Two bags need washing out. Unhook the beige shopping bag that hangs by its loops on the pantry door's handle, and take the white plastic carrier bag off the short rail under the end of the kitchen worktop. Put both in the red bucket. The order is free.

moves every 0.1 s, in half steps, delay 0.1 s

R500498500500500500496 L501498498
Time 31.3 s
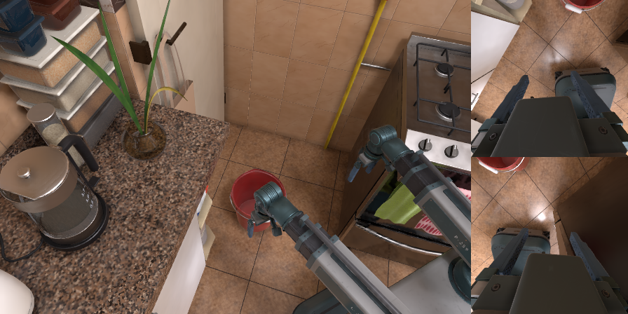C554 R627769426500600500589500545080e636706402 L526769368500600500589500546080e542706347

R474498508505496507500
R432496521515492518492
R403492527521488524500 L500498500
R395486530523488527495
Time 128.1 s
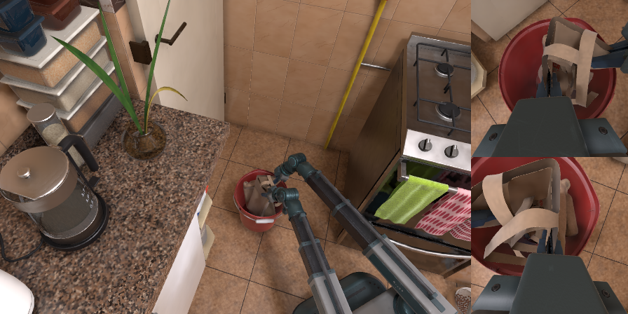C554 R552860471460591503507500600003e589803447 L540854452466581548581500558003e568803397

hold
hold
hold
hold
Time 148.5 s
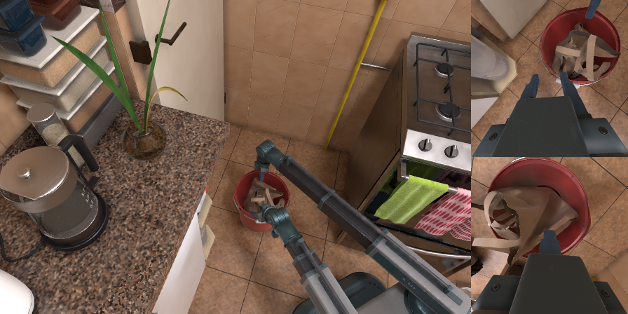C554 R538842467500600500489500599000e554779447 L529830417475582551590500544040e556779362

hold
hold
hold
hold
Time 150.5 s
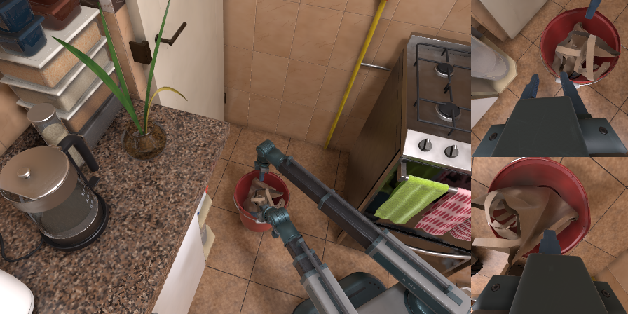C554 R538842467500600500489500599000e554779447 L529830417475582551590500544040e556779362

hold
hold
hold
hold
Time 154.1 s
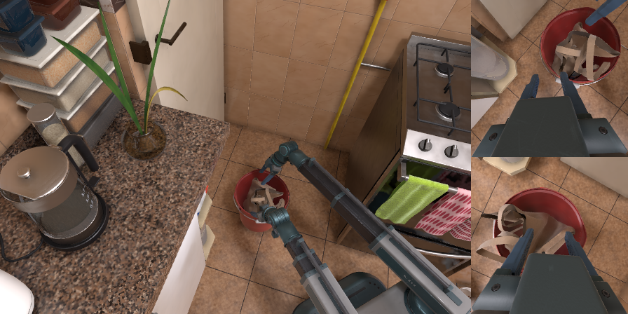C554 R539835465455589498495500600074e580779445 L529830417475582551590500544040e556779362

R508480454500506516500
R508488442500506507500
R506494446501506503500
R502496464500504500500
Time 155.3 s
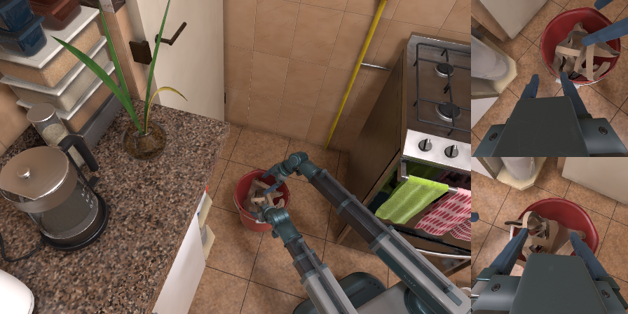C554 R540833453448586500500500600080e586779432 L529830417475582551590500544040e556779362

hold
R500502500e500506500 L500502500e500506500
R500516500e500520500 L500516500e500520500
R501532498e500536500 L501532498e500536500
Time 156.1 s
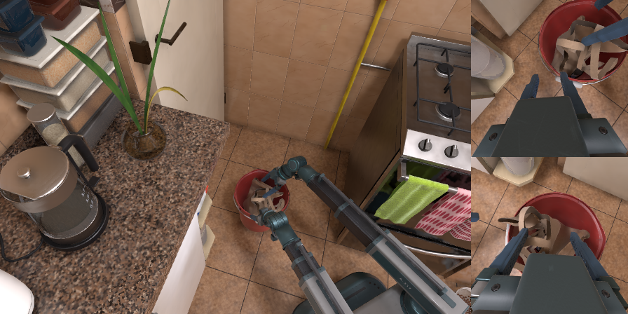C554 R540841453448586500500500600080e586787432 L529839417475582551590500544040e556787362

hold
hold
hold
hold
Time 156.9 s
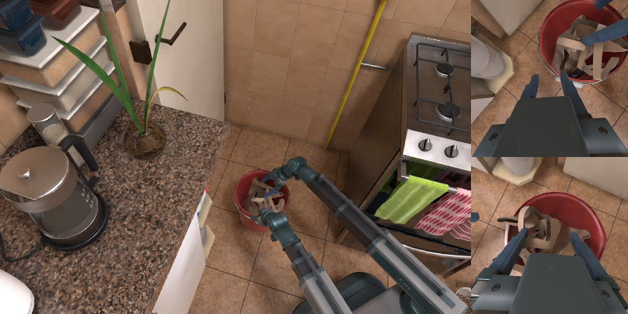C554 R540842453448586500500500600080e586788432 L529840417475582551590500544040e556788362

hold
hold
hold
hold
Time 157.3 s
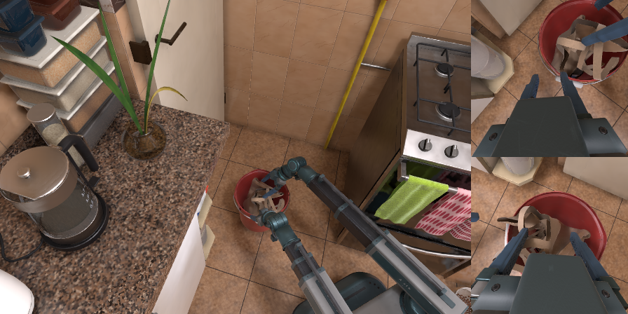C554 R540842453448586500500500600080e586788432 L529840417475582551590500544040e556788362

hold
hold
hold
hold
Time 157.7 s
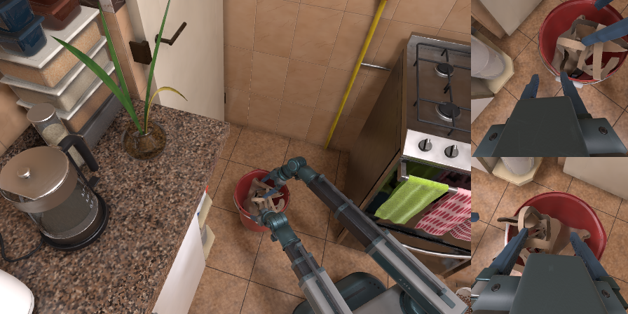C554 R540842453448586500500500600080e586788432 L529840417475582551590500544040e556788362

hold
hold
hold
hold
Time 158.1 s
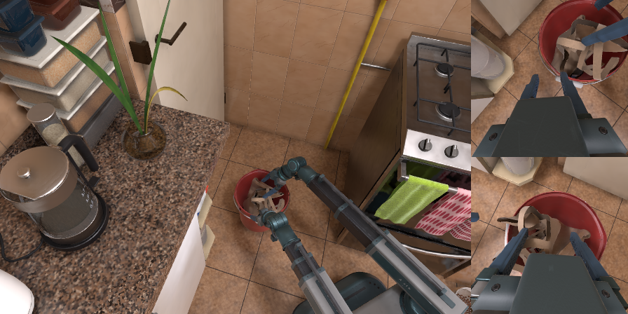C554 R540842453448586500500500600080e586788432 L529840417475582551590500544040e556788362

hold
hold
hold
hold
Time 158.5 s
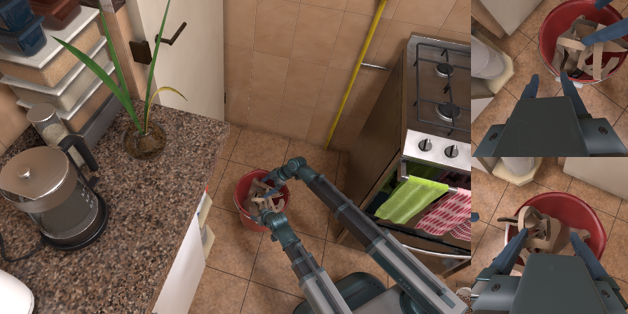C554 R540842453448586500500500600080e586788432 L529840417475582551590500544040e556788362

hold
hold
hold
hold
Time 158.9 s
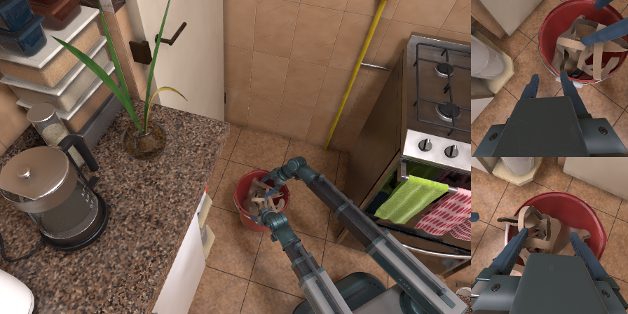C554 R540842453448586500500500600080e586788432 L529840417475582551590500544040e556788362

hold
hold
hold
hold
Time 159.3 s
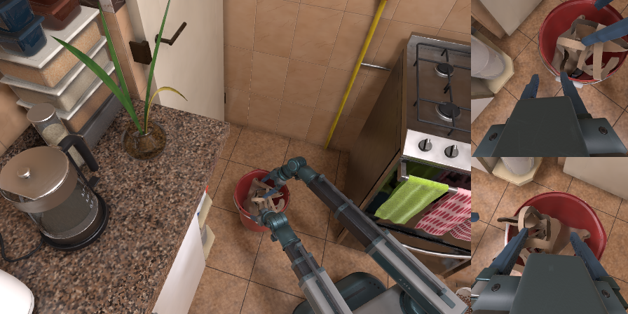C554 R540842453448586500500500600080e586788432 L529840417475582551590500544040e556788362

hold
hold
hold
hold
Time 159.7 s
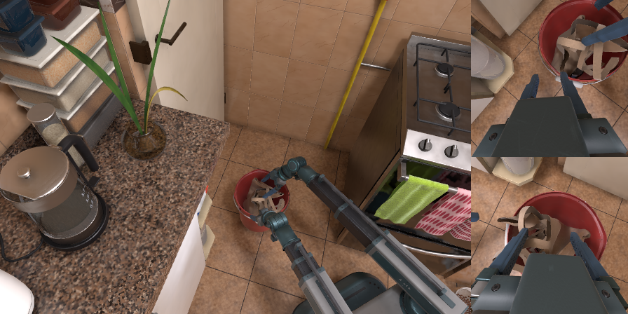C554 R540842453448586500500500600080e586788432 L529840417475582551590500544040e556788362

hold
hold
hold
hold
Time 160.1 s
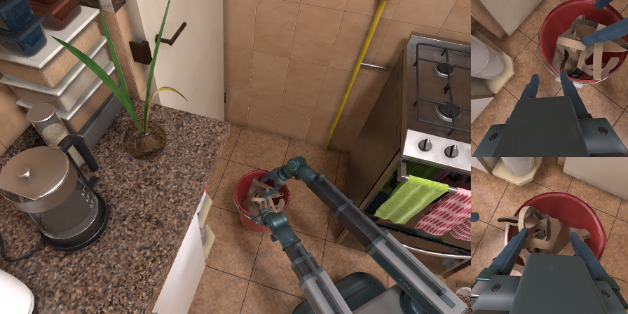C554 R540842453448586500500500600080e586788432 L529840417475582551590500544040e556788362

hold
hold
R498510499500500488500
R497522501500500477500
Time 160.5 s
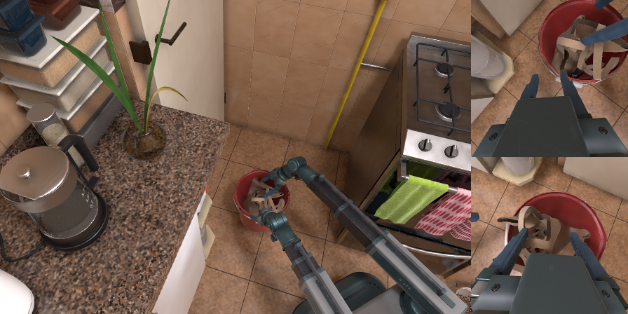C554 R540843453451587500500500600080e585788432 L529840417475582551590500544040e556788362

R496524500501500470500
R498522499501500470500
R501518498499502469500
R501516498499502469500
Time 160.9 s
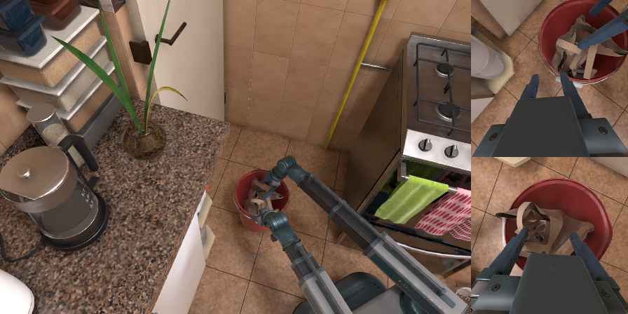C554 R539848453468595500500500600080e576788433 L529840417475582551590500544040e556788362

R503512499502500469500
R503508499501498470500
R503504499499500469500
R502500501500500472500
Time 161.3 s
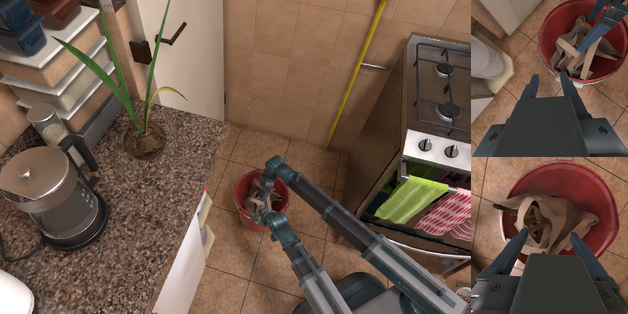C554 R540851453489599500500500600080e564788433 L529840417475582551590500544040e556788362

R500498500501500482500
hold
R501496498
R501496498500500500460
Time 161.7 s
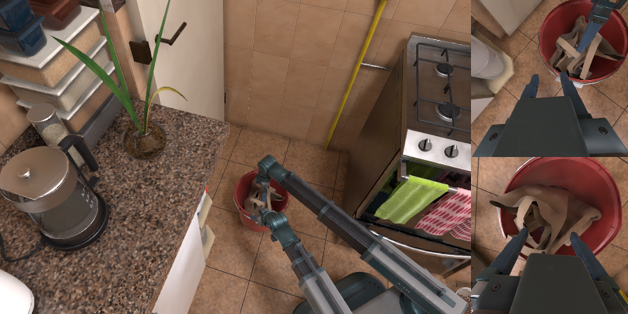C554 R540851453500600500500500600080e557788434 L529840417475582551590500544040e556788362

R500496500500500500460
R500496500500500500460
hold
R500496500500500500460
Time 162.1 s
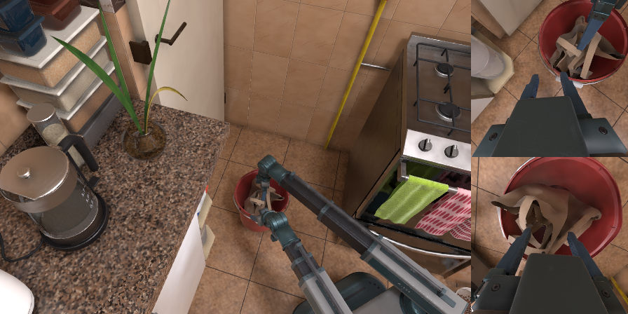C554 R540851453500600500500500600062e556788434 L529840417475582551590500544040e556788362

R500496500500500500460
R500496500500500500460
hold
hold
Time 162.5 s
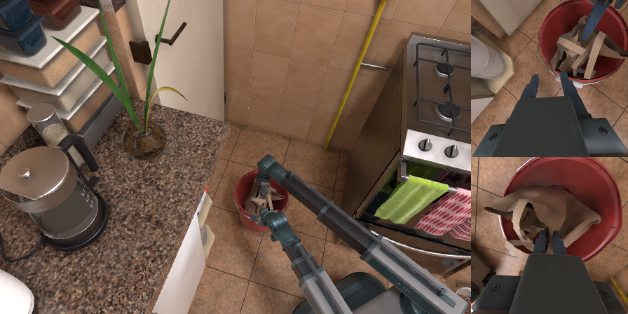C554 R540851453500600500500500600004e556788434 L529840417475582551590500544040e556788362

hold
R501496503
R502496517
R503496534
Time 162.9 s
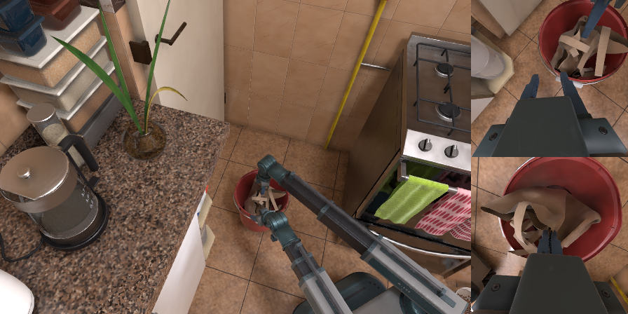C554 R540851454500600500500500600002e556788434 L529840417475582551590500544040e556788362

R504496546
R504496546
R504496546
R503496543
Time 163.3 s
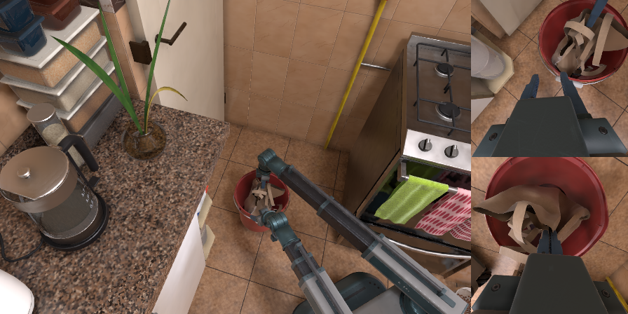C554 R541851464500600500500500600002e556788444 L529840417475582551590500544040e556788362

R503496527
hold
R500496500
hold
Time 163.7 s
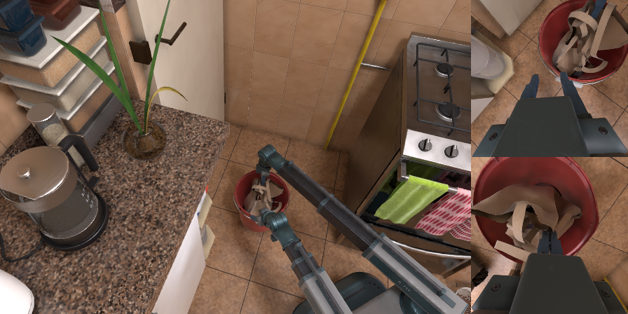C554 R541851467500600500500500600002e556788448 L529840417475582551590500544040e556788362

hold
hold
hold
hold
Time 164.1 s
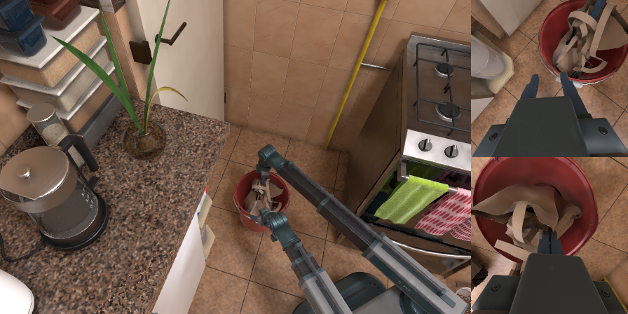C554 R541851467500600500500500600002e556788448 L529840417475582551590500544040e556788362

hold
hold
R501502498e500506500 L500502500e500506500
R501518498e500522500 L500518500e500522500
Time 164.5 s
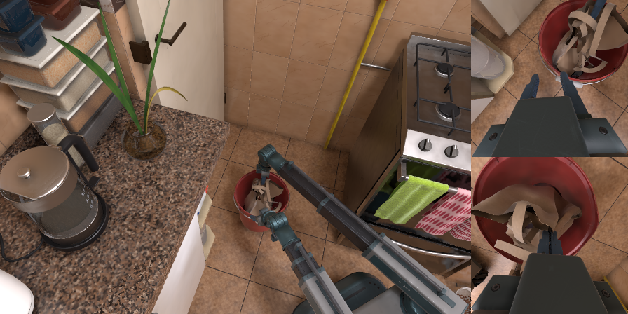C554 R541851467500600500500500600002e556788448 L529840417475582551590500544040e556788362

R500536500e500538500 L500536500e499538502
R500548500e500546500 L501548498e498546503
R500550500e500546500 L501550498e498546503
R500546500e500546500 L502546501e499546502
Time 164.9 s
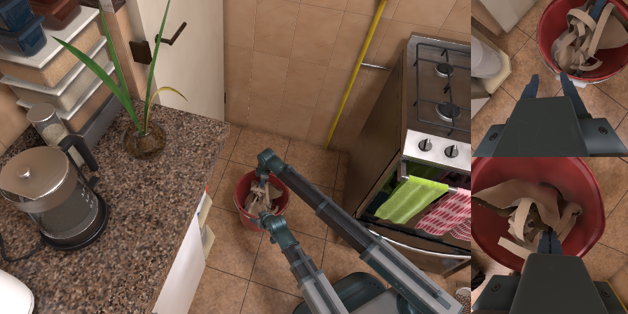C554 R541860467500600500500500600002e556797448 L529849417475582551590500544040e556797362

R500536500e500540500 L502534501e501540498
R500518500e500522500 L500516500e501522498
hold
hold
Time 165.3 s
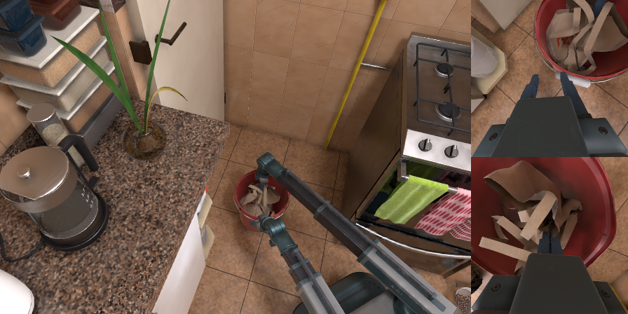C554 R541866467500600500500500600002e556803448 L529854417475582551590500544040e556803362

hold
hold
hold
hold
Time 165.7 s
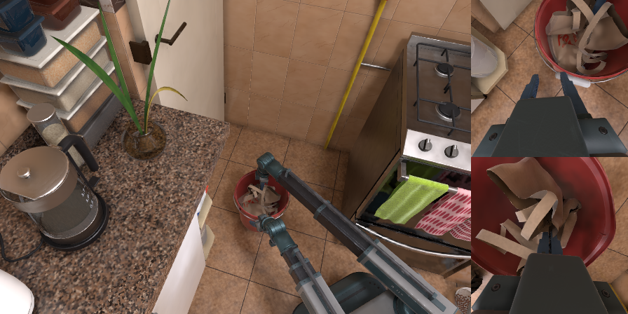C554 R541865467500600500500500600002e556803448 L529854417475582551590500544040e556803362

hold
hold
hold
hold
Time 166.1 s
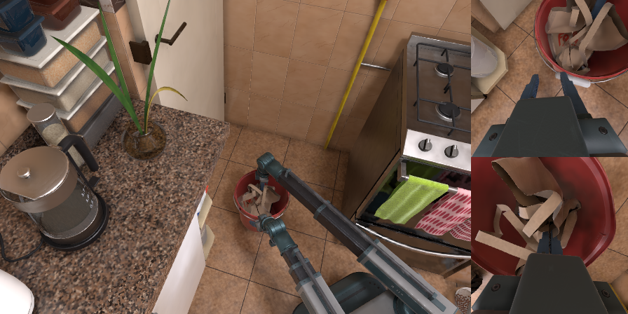C554 R541865467500600500500500600002e556803448 L529854417475582551590500544040e556803362

hold
hold
hold
hold
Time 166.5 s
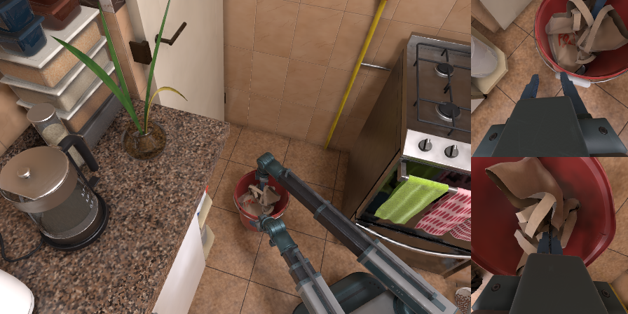C554 R541865467500600500500500600002e556803448 L529854417475582551590500544040e556803362

hold
R501496498500500500538
hold
hold
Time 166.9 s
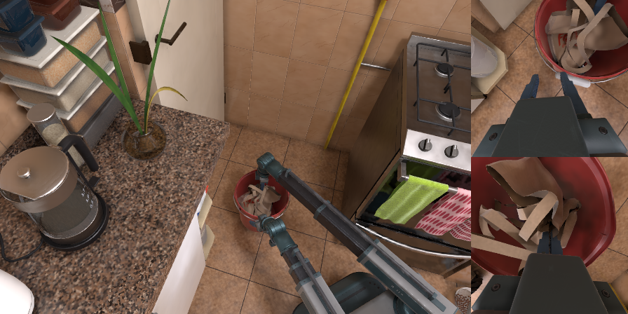C554 R541865467500600500500500600002e556803448 L529854417475582551590500544040e556803362

hold
hold
hold
R500496500
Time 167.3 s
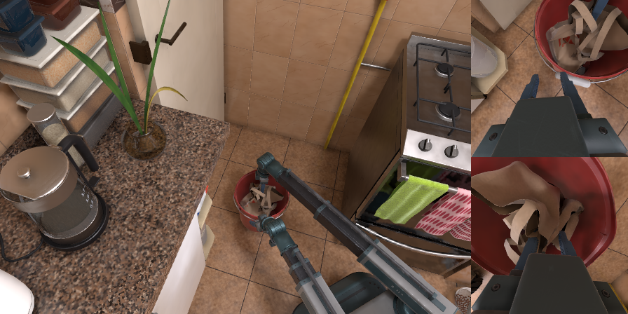C554 R541866467500600500500500600040e556803448 L529854417475582551590500544040e556803362

hold
hold
R500496500
hold
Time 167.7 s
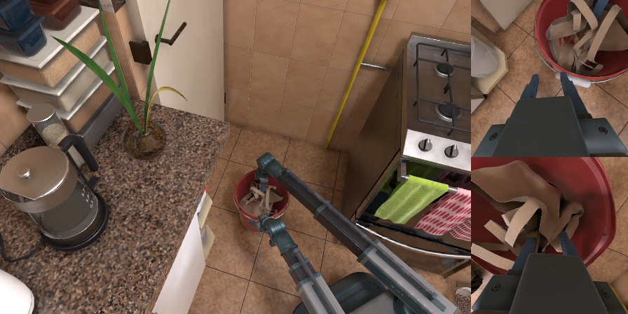C554 R541866467500600500500500600040e556803448 L529854417475582551590500544040e556803362

hold
hold
R500492500 L501492498
R500482500e500486500 L501484498e500486500
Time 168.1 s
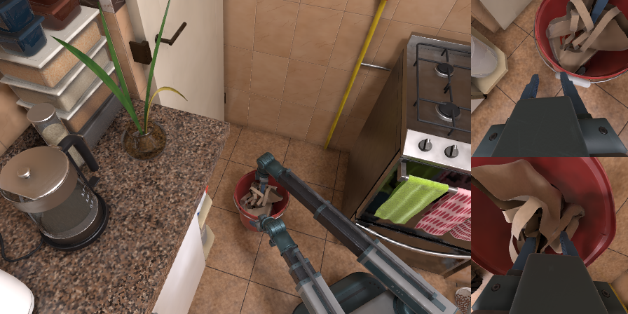C554 R541865467500600500500500600040e556802448 L529854417475582551590500544040e556802362

R500470500e501474498 L500472500e500474500
R500460500e503464499 L500460500e500464500
R501450498e503458499 L500450500e502458497
R501440498e503454499 L500440500e503454495
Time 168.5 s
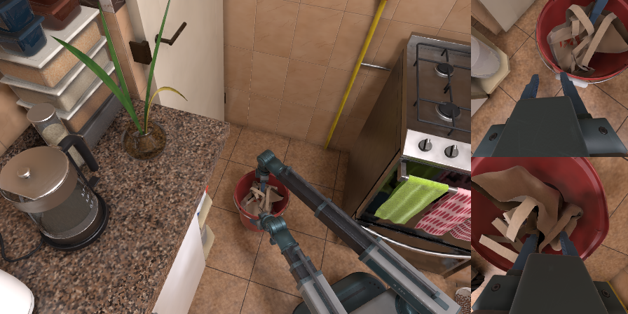C554 R541860467500600500500500600040e556798448 L529848417475582551590500544040e556798362

R500438500e501454498 L500438500e504454493
R500438500e500454500 L501440498e503454495
R500436500e500454500 L501442498e502454497
R501438498e503454499 L500444500e501454498
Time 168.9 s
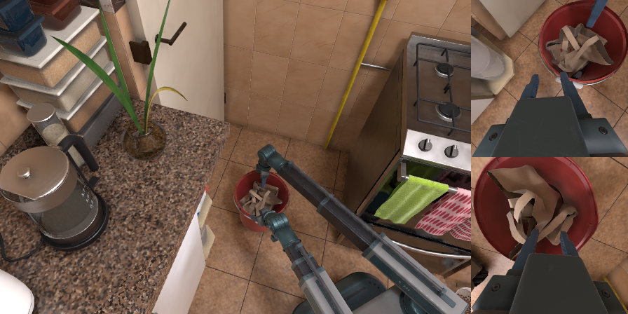C554 R541850467500600500500500600040e556788448 L529838417474581553590500544040e556788361

R500438500e503454499 L500444500e500454500
R500436500e502454501 L500442500e501454498
R500438500e502454501 L500442500e501454498
R501438498e503454499 L502444501e500454500
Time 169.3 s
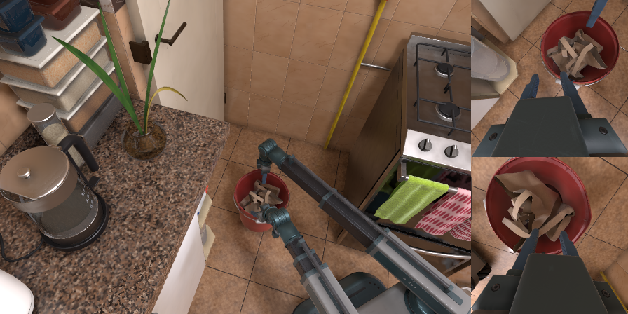C554 R541840467500600500500500600040e556778448 L529828417474581553590500544040e556778361

R501438498e503454499 L503444499e500454500
R500438500e501454498 L501442498e501454498
R500438500e500454500 L500444500e501454498
R500438500e500454500 L500444500e500454500
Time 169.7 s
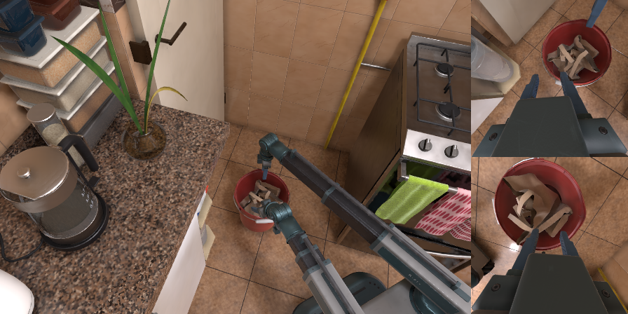C554 R541828467500600500500500600040e556765448 L529816417474581553590500544040e556765361

R501436498e503454499 L500442500e501454498
R501440498e503454499 L501444498e501454498
R500446500e503454499 L501452498e498454503
R500458500e502462501 L501462498e496462507
